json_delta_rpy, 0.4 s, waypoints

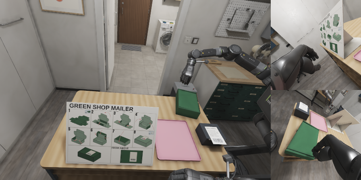R 594 -130 1006, -4 0 -100, 14 99 0, 0, tips 13 41 123, 22 49 125, 4 52 125, -12 51 122, -28 53 109. L 653 597 1001, 50 2 -87, -87 -3 -50, 21, tips 15 -29 125, 21 -65 125, 4 -65 125, -13 -66 122, -28 -68 109. Base. Camera 804 836 1564, 15 -78 -61, -96 -27 10

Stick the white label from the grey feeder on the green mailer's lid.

{"right": {"position": {"x": 0.5, "y": -0.2, "z": 0.1}, "grip": 0.01, "thumb": {"thumb_x": 0.5, "thumb_y": 3.0, "thumb_z": -1.3}, "index": {"index_x": 0.4, "index_y": 2.1, "index_z": 0.0}, "middle": {"middle_x": 0.1, "middle_y": -1.0, "middle_z": -1.0}, "ring": {"ring_x": 0.0, "ring_y": 0.3, "ring_z": 0.0}, "little": {"little_x": 0.1, "little_y": -0.1, "little_z": -0.1}}, "left": {"position": {"x": -96.1, "y": -82.3, "z": -14.1}, "rotation": {"roll": -3.8, "pitch": -17.3, "yaw": -19.7}, "thumb": {"thumb_x": 0.1, "thumb_y": 0.3, "thumb_z": 0.1}, "index": {"index_x": 0.0, "index_y": 0.1, "index_z": 0.0}, "middle": {"middle_x": 0.0, "middle_y": -0.2, "middle_z": 0.1}, "ring": {"ring_x": 0.0, "ring_y": -0.5, "ring_z": 0.0}, "little": {"little_x": -0.1, "little_y": 0.0, "little_z": 0.0}}, "base": {"forward": 0.1, "left": -0.1, "turn_left": 0.0}}
